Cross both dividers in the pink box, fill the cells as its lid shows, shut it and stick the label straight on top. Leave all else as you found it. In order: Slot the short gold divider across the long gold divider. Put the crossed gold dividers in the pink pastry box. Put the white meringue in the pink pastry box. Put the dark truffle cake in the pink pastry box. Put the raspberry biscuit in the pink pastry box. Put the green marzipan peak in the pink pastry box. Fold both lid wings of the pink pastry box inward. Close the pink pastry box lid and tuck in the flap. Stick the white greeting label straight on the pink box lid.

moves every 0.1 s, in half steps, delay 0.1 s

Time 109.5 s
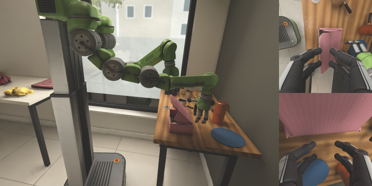C521 R590608436504597524517476596045t518470646i518531646m482531646r482469647e509541420 L548570451519598496597480483018t518517647i518483647m482483646r482517646e479546490

R484520502
R486510503
hold
hold
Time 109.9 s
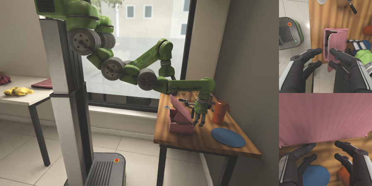C521 R587613436504597524517475595045t518470646i518531646m482531646r482469647e507545420 L543570451517598497597482483018t518517647i518483647m482483646r482517646e475545491

hold
hold
hold
hold
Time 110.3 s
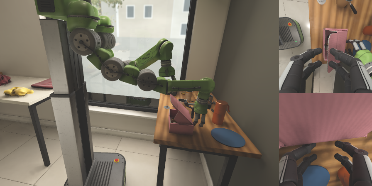C521 R587613436504597524517475595045t518470646i518531646m482531646r482469647e507545420 L543570451517598497597482483018t518517647i518483647m482483646r482517646e475545491

R496498499
hold
R496498501
hold
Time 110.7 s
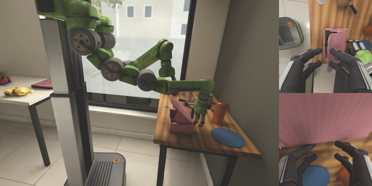C521 R587613436504597524517475595045t518470646i518531646m482531646r482469647e507546420 L543570451517598497597482483018t518517647i518483647m482483646r482517646e476545491

hold
L488516502499500503500
L480532503
L474540505501500504500
L476538504501498504500
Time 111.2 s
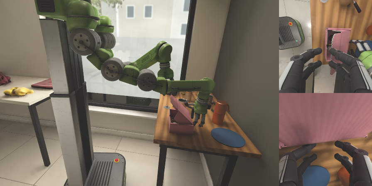C521 R587613436504597524517475595045t518470646i518531646m482531646r482469647e507546420 L541575452516599497597484483018t518517647i518483647m482483646r482517646e474547492

L484540502
L492542501
L491542503
L484542504
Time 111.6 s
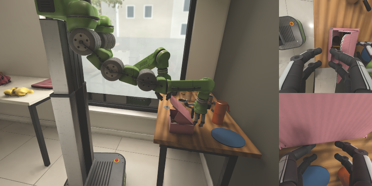C521 R587613436504597524517475595045t518470646i518531646m482531646r482469647e507546420 L538583452515599497598485484018t518517647i518483647m482483646r482515646e472553493

Rt500499501 L484546504r500503501
L492548503r500506502
L504548501r500508503
L516546498r500512504
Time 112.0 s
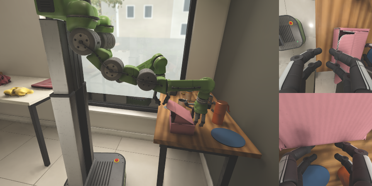C521 R587613436505597524516475596046t518468647i518530646m482531646r482469647e507545420 L536592452515599497598485484015t518515646i518483647m482483646r482508644e469559495

Rt501501500 L529542498501500497500r500516505
Ri500502500 L537536497500500494500t500508503r500521506
Rt501502499 L537532495498500484500t500506502r500520505
L535526496497500474500t500502501r500516504
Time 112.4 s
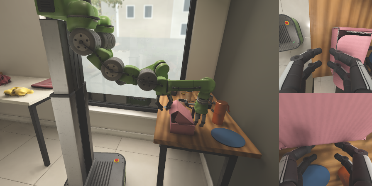C521 R588613436505597524516475595046t519468647i518531646m482531646r482469647e507545420 L541600451517598497597482484018t518517647i518483647m482483646r482515646e470563495

Ri500501501 L535520496495500468500r500513503
Rt500501500 L533514497494500470500t500498499
Ri500501501 L521510499495500481500r500507500
L509504501r500504500
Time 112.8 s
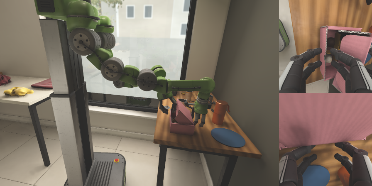C521 R587613436505597524516475595046t519469646i518531647m482531646r482469647e507545420 L549604450537593493591463484018t518518647i518483647m482483646r482524649e466569496

Lr500502500
Lr500499500
Ri500501500 Lr500498499
L486498503501500504500t500506500i500494500m500494500r500503499
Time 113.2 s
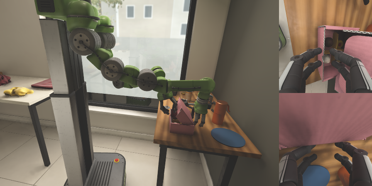C521 R587613436504597524517475595046t519469646i518531647m482531646r482469647e507545420 L550604450539592493591461484017t518517646i518483647m482483646r482524648e465570497

L461496510502502512500t500512500i500488499m500489500r500510498
L437488514504504518500t500515500i500485499m500485500r500517498
L426478518504504522500i500488500r500516499
L427464516504502522500r500512499
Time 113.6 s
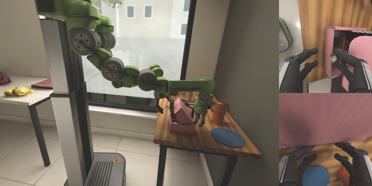C521 R587613436504597524517475595046t519470646i518532647m482531646r482469647e507545420 L541602452531595494593468482042t518530646i518472646m482471647r482534646e463570498

L439446514504500518500
Ri500500499 L464430507502500512500r500497500
Rt500499500 L494420500r500493501
L528428494r500492501
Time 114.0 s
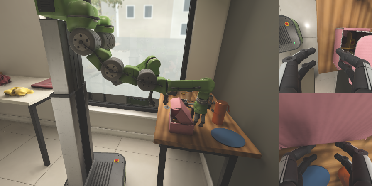C521 R587613436504597524517475595046t519470646i518531647m482531646r482469647e507545420 L531591454521598495596478481050t518533646i518467647m482467647r482540646e461565499

L556446490
L574464488
L582476485
L580484486
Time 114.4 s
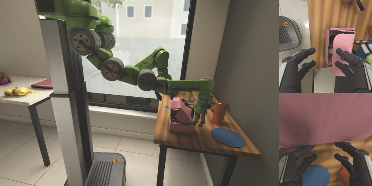C521 R587613436504597524517475595047t519469646i518531646m482531646r482469647e507546420 L543581452520598496596480481050t518533646i518467647m482467647r482534646e472556494

L574494488
L556508490
L526522497
L504532501499500498500
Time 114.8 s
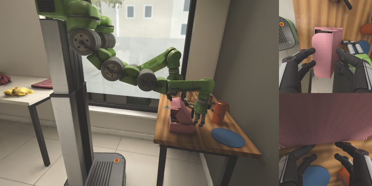C521 R587613436504597524517475595047t519469646i518531646m482531646r482469647e507546420 L557581449520598496596480481050t518533646i518467647m482467647r482533646e483550489

L496536501
L498536501
L504538501
L510536498
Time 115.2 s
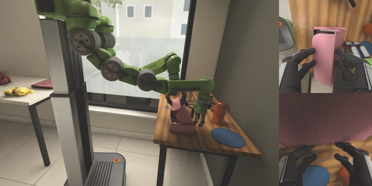C521 R587613436504597524517475595047t519469646i518531646m482531646r482469647e507546420 L557589449520598496596479481050t518533646i518467647m482467647r482533646e483554489

L515534499
L511532500499500496500
L499534503498500490500
L486536503498500482500i500502499
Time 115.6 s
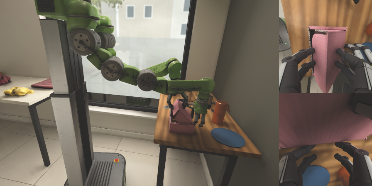C521 R587613436504597524517475595047t519469646i518531646m482531646r482469647e507546420 L560596448521598496596478481051t518533646i518466647m482466646r482533646e484556489

L481536505496500476500m500501500r500499500
L477532506
L472526506501500502500
Ri500499501 L472520506502500518500t500495499i500506499m500506499r500493499
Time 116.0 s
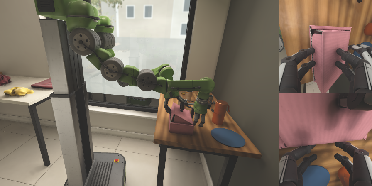C521 R587613436504597524517475595047t519469646i518531646m482531646r482469647e507546420 L557602449533594493593467482052t518535647i518466646m482466647r482535647e475565493

L476524504505500530500t500493499i500509499m500509498r500490498
L481524505507500531500
L485522505505500526500t500494499i500508499m500507499r500489498
L489518504504500516500r500490499
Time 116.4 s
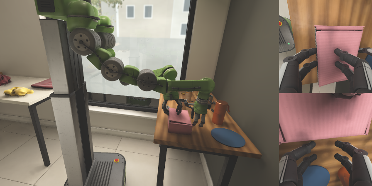C521 R587613436504597524517475595046t519469646i518531647m482531646r482469647e507546420 L553606450516599497597484481040t518528646i518473646m482473645r482532646e478562492

L492512503t500501500i500499500m500499500r500496500
Lt500503501i500497501m500496501r500499501
Lt500507502i500490502m500491502r500505502
Lt500505501i500490502r500505502
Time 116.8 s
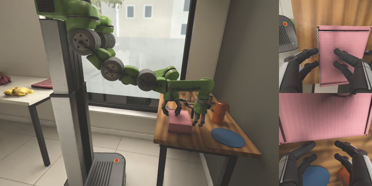C521 R587613436504597524517475595046t519469646i518531647m482531646r482469647e507546420 L552608450511599498598489481040t518529646i518473645m482473645r482529645e480561491

Lt500504501i500494501r500506502
R498496501 L497502503t500503500i500499500r500507502
R504476499500502500500 L500482506
R509448495498504501500 L504454511501500502500r500507502
